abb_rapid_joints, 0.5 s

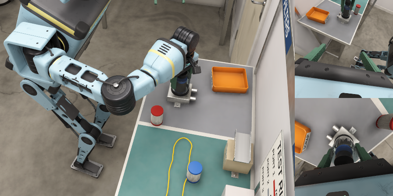R joints 119 20 -83 89 -89 98 101, 527 -67 85, 0 -1 -100, -52 -85 0, 69. L joints 44 54 22 132 -71 96 -20, 374 286 180, 28 -71 -64, -94 -35 -1, 110. Torso joints 393. Camera 673 -922 1028, -20 60 -77, 95 32 0
T_ROB_R: MoveAbsJ [118.9,20.3,-83.0,89.2,-89.5,97.7,100.5], vmax, fine, tool0;
T_ROB_R: g_MoveTo 69.5;
T_ROB_L: MoveAbsJ [44.5,54.4,21.6,131.7,-71.1,95.7,-19.8], vmax, fine, tool0;
T_ROB_L: g_MoveTo 110.0;
Set_torso [392.9];

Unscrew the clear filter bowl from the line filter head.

T_ROB_R: MoveAbsJ [118.4,20.2,-82.2,88.9,-89.8,98.2,40.0], vmax, fine, tool0;
T_ROB_R: g_MoveTo 57.6;
